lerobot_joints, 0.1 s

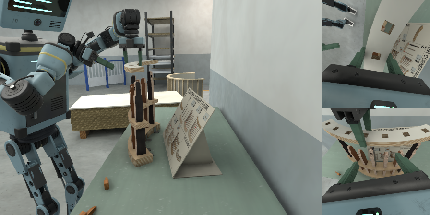R joints 82 15 -53 121 -146 94 42, 476 18 397, 77 41 -49, 53 -84 13, 100. L joints 124 10 -97 53 -69 102 147, 551 93 401, -1 0 -100, 97 22 -1, 56. Torso joints 508. Base. Camera 1023 -813 471, -33 90 -27, 94 34 -2
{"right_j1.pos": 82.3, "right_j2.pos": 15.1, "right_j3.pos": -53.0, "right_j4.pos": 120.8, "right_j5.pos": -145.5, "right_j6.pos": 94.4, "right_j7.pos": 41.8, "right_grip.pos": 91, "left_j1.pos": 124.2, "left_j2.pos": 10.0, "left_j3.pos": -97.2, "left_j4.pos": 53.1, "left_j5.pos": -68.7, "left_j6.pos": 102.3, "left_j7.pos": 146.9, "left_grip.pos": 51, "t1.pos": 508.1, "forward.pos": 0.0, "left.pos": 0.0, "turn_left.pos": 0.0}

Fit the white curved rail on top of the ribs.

{"right_j1.pos": 82.3, "right_j2.pos": 15.0, "right_j3.pos": -53.1, "right_j4.pos": 120.8, "right_j5.pos": -145.6, "right_j6.pos": 94.3, "right_j7.pos": 41.8, "right_grip.pos": 91, "left_j1.pos": 122.8, "left_j2.pos": 8.0, "left_j3.pos": -98.0, "left_j4.pos": 51.1, "left_j5.pos": -69.6, "left_j6.pos": 101.0, "left_j7.pos": 148.8, "left_grip.pos": 42, "t1.pos": 508.1, "forward.pos": 0.1, "left.pos": 0.2, "turn_left.pos": 0.0}
